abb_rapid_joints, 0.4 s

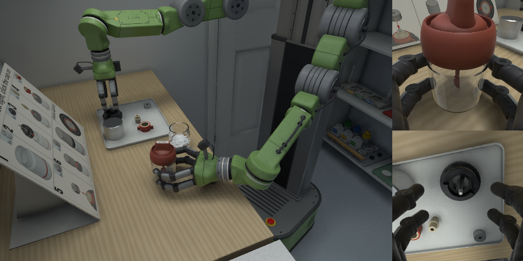R joints 14 14 63 19 141 117 -115, 585 -324 79, 0 1 -100, -49 -87 -1, 76, tips 19 -46 146, 18 46 146, -18 46 147, -18 -46 147. L joints 7 12 12 50 108 -72 6, 635 42 40, 55 -82 -17, -83 -56 -1, 56, tips 19 35 146, 18 -36 146, -18 -37 147, -18 36 146. Torso joints 721. Base. Camera 962 533 571, -55 -61 -58, -74 68 -1
T_ROB_R: MoveAbsJ [14.4,13.7,62.9,18.6,141.2,117.3,-114.7], vmax, fine, tool0;
T_ROB_R: g_MoveTo 76.3;
T_ROB_R: Set_thumb [18.6,-46.0,146.2];
T_ROB_R: Set_index [18.4,46.3,146.4];
T_ROB_R: Set_middle [-18.4,46.0,146.7];
T_ROB_R: Set_ring [-18.4,-45.8,146.5];
T_ROB_L: MoveAbsJ [6.9,11.6,12.5,49.6,108.1,-72.5,5.9], vmax, fine, tool0;
T_ROB_L: g_MoveTo 55.5;
T_ROB_L: Set_thumb [19.2,35.4,145.8];
T_ROB_L: Set_index [18.4,-36.1,146.4];
T_ROB_L: Set_middle [-18.4,-37.0,146.6];
T_ROB_L: Set_ring [-18.4,36.3,145.8];
Set_torso [721.3];
Set_base [0.0,0.0,0.0];

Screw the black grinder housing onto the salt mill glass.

T_ROB_R: MoveAbsJ [14.8,13.8,62.5,18.6,141.2,116.3,-116.1], vmax, fine, tool0;
T_ROB_R: g_MoveTo 76.1;
T_ROB_R: Set_thumb [18.7,-46.2,146.2];
T_ROB_R: Set_index [18.4,46.0,146.4];
T_ROB_R: Set_middle [-18.4,45.9,146.7];
T_ROB_R: Set_ring [-18.4,-46.4,146.3];
T_ROB_L: MoveAbsJ [6.9,11.7,12.2,49.3,108.5,-72.4,5.4], vmax, fine, tool0;
T_ROB_L: g_MoveTo 41.0;
T_ROB_L: Set_thumb [18.8,4.5,136.2];
T_ROB_L: Set_index [18.4,11.4,126.1];
T_ROB_L: Set_middle [-18.4,11.7,126.7];
T_ROB_L: Set_ring [-18.4,-9.0,128.7];
